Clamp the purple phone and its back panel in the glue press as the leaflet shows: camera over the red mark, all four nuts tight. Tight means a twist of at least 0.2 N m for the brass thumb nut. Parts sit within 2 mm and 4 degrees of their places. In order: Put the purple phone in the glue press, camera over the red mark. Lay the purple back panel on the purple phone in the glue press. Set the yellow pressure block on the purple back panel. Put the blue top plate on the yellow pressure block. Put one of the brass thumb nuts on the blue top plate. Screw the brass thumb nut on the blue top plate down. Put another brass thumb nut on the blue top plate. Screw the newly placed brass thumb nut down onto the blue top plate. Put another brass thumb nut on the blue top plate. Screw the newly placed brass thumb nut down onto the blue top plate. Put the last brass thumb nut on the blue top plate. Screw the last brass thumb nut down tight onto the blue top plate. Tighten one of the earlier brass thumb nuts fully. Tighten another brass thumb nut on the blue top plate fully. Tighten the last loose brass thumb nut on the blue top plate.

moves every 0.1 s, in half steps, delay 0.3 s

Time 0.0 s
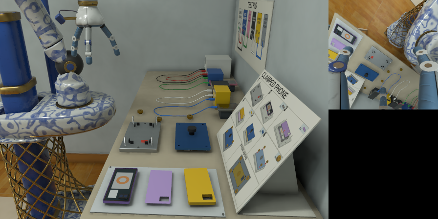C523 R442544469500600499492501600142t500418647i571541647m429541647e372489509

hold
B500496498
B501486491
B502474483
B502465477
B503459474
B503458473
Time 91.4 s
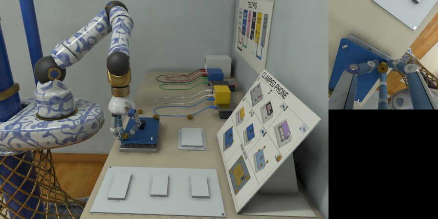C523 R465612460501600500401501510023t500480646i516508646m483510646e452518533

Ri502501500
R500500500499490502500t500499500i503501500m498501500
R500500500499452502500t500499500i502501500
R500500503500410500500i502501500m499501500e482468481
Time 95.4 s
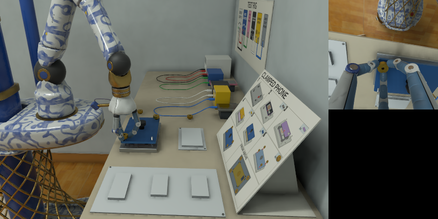C523 R465612460501600501559498581021t500481646i516509646m485509645e424488494

R498500499502616501500
R498500499502616501500e518508529
R499500502500618500500
R497500500500618500500
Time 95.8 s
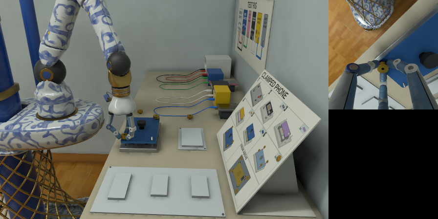C523 R465612460502600501600498504021t500482645i516509646m484509645e427489499

R497500500502616501500
R499498502502616501500e527518538
R499500502502616501500
R499500502500616500500
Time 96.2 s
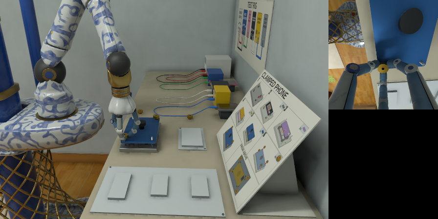C523 R465612460502600501566499425021t500482645i516509646m485510645e432492506

R499498502500618500500
R499500502502618501500e533534545
R500500500502618501500
R500500500500616500500i491495495m504493497
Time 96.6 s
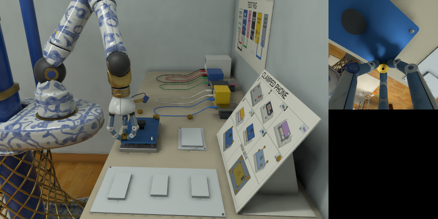C523 R465612460502600501483501401021t500482645i516509646m485510645e437497515

R499500502500616500500
R499498502500612500500t500505498i493496496m504495498e531544539
R502498501501592498500t500502499i498499499m502499499
R502500501501564498500t500500499i501500500m500501500
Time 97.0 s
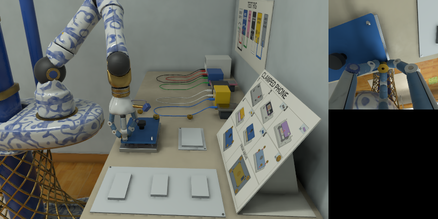C523 R465612460501600501412502452020t500482645i516509646m484509645e445505524

R500500500502532501500t500499500i501501500m499501500
Rt500498500i501501500m498500500
R500500500500500500500t500497500i502501500m497501500
Rt500498500
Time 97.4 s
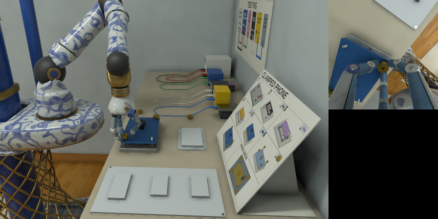C523 R465613460502600501401502511023t500481645i517509646m484511645e448511528

R500498500500492500500i502501500
R500498500500452500500t500499500i502502500m498500500
R498500499500410500500t500498501m498500501e479468474
R498500499498392499500
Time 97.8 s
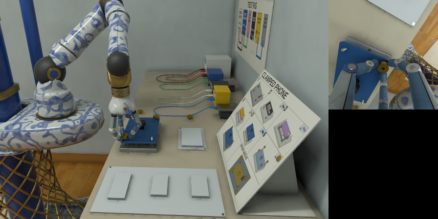C523 R465612460501600501401501511028t500478645i519510646m482512646e448510528

R500498500498390499500
R500498500497388500500
R500498500499386502500t500499500e472468464
R500500500500388500500
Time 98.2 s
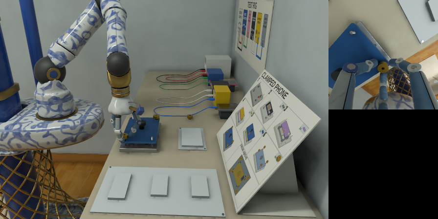C523 R465612460502600501415502447032t500476646i521512646m480512646e442502521

R500500500500388500500m499501500
R500500500500388500500
R500498500500388500500e477480465
R500498500500390500500
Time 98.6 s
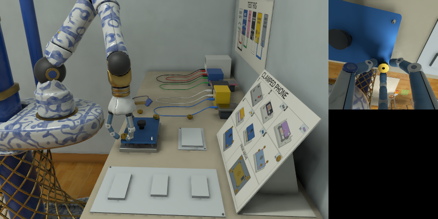C523 R465612460501600501485501401032t500475646i521512646m479512646e436495512

R500500500500390500500
R500500500500388500500
R500500500501388498500e481490473
R500500500501388498500
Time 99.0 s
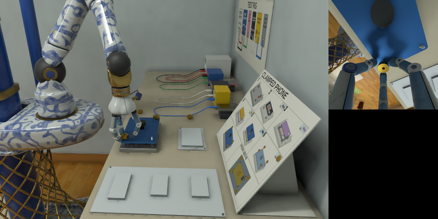C523 R465612460501600501565500424033t500475646i521512646m478513647e431491504

R500500500498388499500
R500498500498388499500
R500498500500388500500
R500500500500388500500
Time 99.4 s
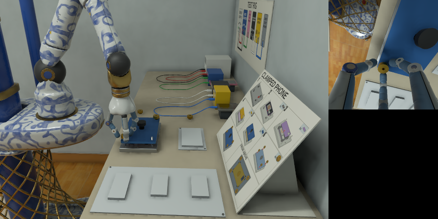C523 R465612460502600501600498499033t500475646i521512646m478513647e427489498

R500500500500388500500e492498487
R500500500498388499500
R500500500500388497500
R500500500501388498500
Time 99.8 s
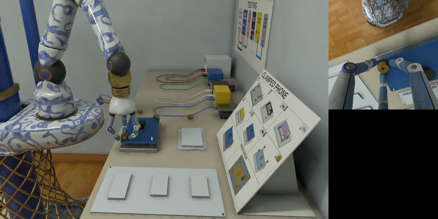C523 R465612460501600501566499575033t500475646i521512646m478513647e424488494

R500500500500390500500t500502500i498499500m502499500
R500498500498390499500t500508500i494496500m507496500
R500498500500396497500t500511500i491494500m510494500
R500500500501436498500t500503499i496498498m504497498
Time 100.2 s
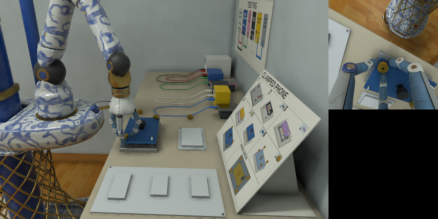C523 R465612460501600501486499599033t500475646i521512646m478513647e422488490

R500500500500488500500t500505497i493496496m507496496
R500500500500548500500t500507496i490493494m510494494e508500513
R500500500500594500500i491493495m510495495
R500500500500612503500
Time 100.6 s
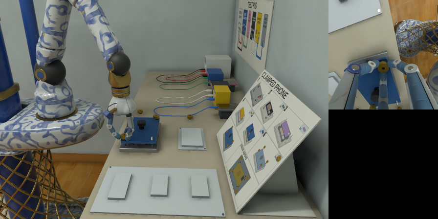C523 R465612459501600501433500574022t500481647i516510646m484509647e421488488

R500498500500616503500i491495496m508494496
R500498500502616501500
R497500500502618501500m507494496
R497500500500618503500
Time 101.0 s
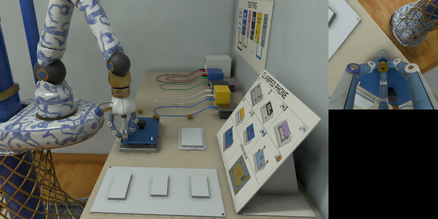C523 R465612460501600501495499600020t500482646i516509646m485510646e423488491

R499500502500616503500
R499498502500616500500e513506525
R499498502500616500500
R499500502502618501500
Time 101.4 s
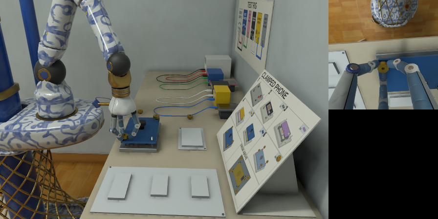C523 R465612460501600501575499566020t500482646i515509646m484509646e425488495

R500500500502618501500
R499498502502616501500
R499498502502616501500e522512534
R499500502500618500500
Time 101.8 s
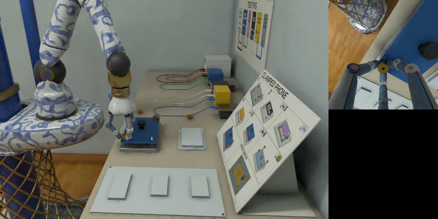C523 R465612460502600501598499482020t500482646i515509646m484509646e429490500

R499500502500618500500
R500498500502616501500
R500498500502616501500
R500500500500616500500e531530546
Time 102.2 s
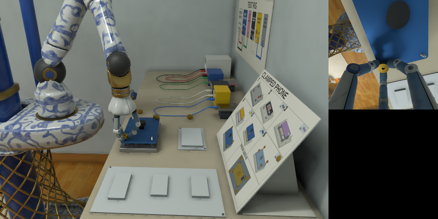C523 R465612460502600501547500412020t500482646i515509646m484510646e433493508

R500500500500616500500
R500498500500618500500
R500498500500616500500
R500498500502616501500e533542543
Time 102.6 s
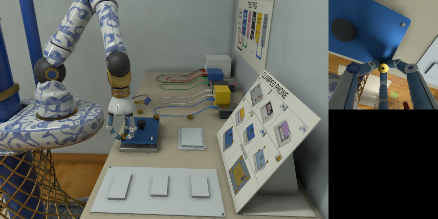C523 R465613460501600501461501408020t500482646i516509646m485510646e440499517

R500498500502614501500t500505498i494495497m506495497
R500498500500590500500t500502499i498498499m502498499
R501500498500562500500t500499500i500501500m499500500
R501500498500534500500t500499500i501501500m499501500
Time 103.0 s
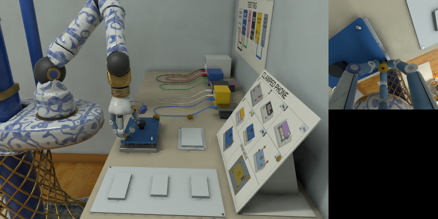C523 R465613460501600501404501472020t500482646i516509646m485509646e446508526

Rt500498500i502501500m498501500
Rt500497500i502501500
Rt500497500i502501500m498501500
Ri502501500
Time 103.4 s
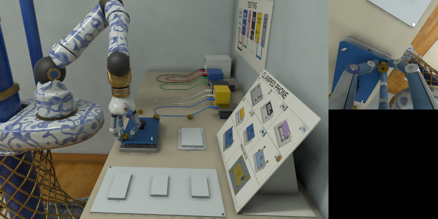C523 R465613460501600501401501512024t500480646i517510646m483511646e448511528

R500500500500492500500i502501500
R499500502500452500500t500499500i502501500m498500500
R499498502500410500500t500499500e480468477
R498498499498392499500t500499500i501501500
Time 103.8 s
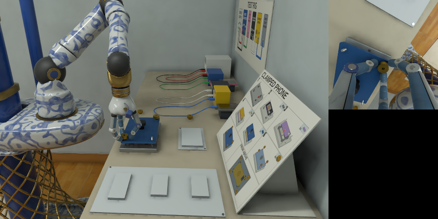C523 R465613460501600501401501511029t500477646i519511646m481512646e448510528

R500500500498388499500
R500500500500388500500
R500498500500388500500
R500498500500388500500e472472464
